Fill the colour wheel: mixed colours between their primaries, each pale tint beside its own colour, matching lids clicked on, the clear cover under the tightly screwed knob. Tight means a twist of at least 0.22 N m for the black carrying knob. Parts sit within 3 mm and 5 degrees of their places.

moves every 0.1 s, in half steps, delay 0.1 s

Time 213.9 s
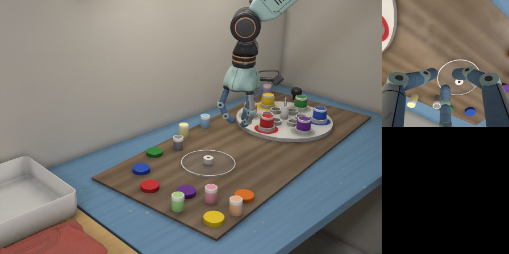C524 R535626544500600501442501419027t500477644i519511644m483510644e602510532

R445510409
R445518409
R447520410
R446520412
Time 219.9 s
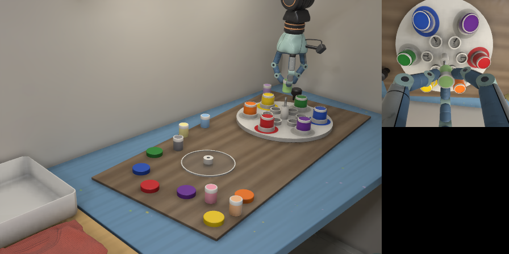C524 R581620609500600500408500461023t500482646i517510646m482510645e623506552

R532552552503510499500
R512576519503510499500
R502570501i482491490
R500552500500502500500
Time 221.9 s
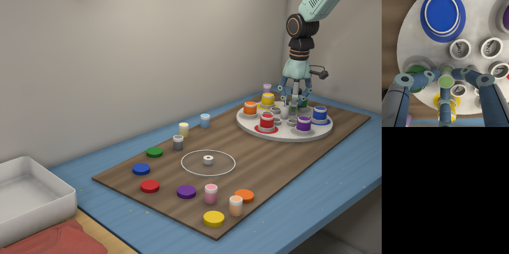C524 R588642617500600500405500468023t500482646i517510646m482510646e618517566

Rt500497500i502501500m498501500
Rt500495500i504502500m496502500
Rt500492500i506503500m495504500
Rm495504500
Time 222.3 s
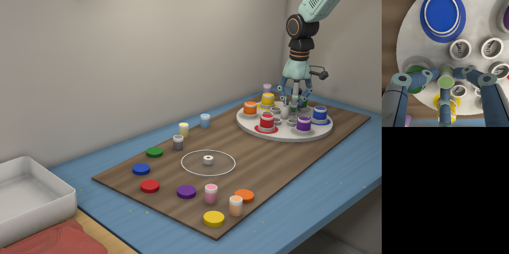C524 R588643617500600500405500468031t500478646i520512646m479512646e618517566

Rt500496501m498502501
hold
hold
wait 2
R499478502
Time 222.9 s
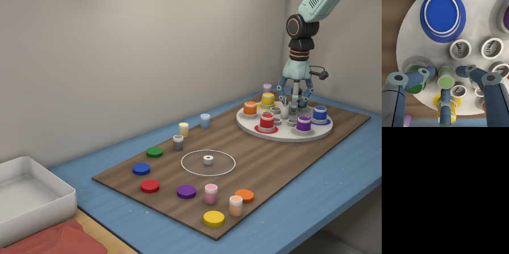C524 R588643617500600500405500468040t500472647i524514646m476514647e618517566

R497458505500498500500t500498500i501501501m499501500
R492454525502486501500
R487464548500474500500
R483484567500468500500m499500500
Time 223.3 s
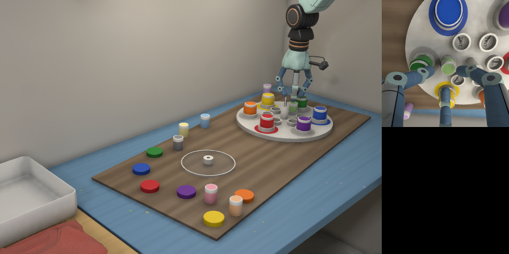C524 R587634621500600500408500461043t500471647i525515647m475515647e620515565

R481500575500466500500
R479506578500466500500
R480508581502466501500
R481508579502468501500
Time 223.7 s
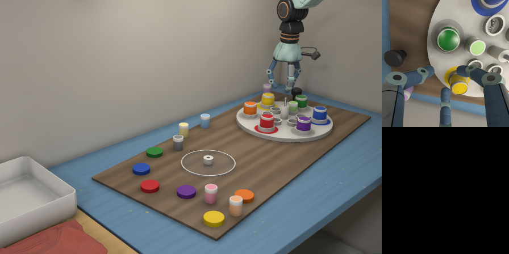C524 R582634638500600499421500439043t500470647i526515647m475515647e618523573

R479508578502468501500
R479508578503466499500
R479508578503466499500
R479506574502468501500
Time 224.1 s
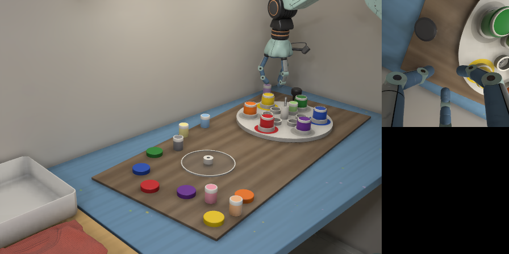C524 R578635655500600500439500421043t500470647i526515647m475515647e615537583

R482506566502470501500
R485506552502480501500
R491504539
R495502520
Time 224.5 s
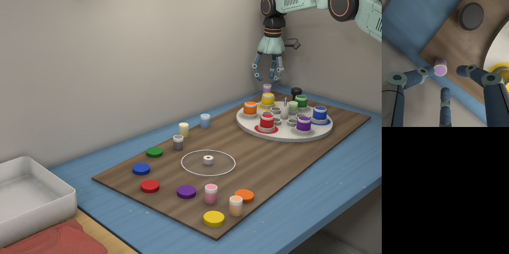C524 R575637668500600500454500411043t500470647i526515647m475515647e613557592

R498500508
hold
hold
R502518501
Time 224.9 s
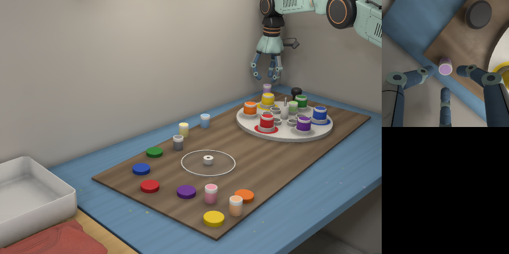C524 R574637670500600500454500411043t500470647i526515647m475515647e613563594

R503532499
R503536499
R500530500t500505500i495497500m505497500
R500520500
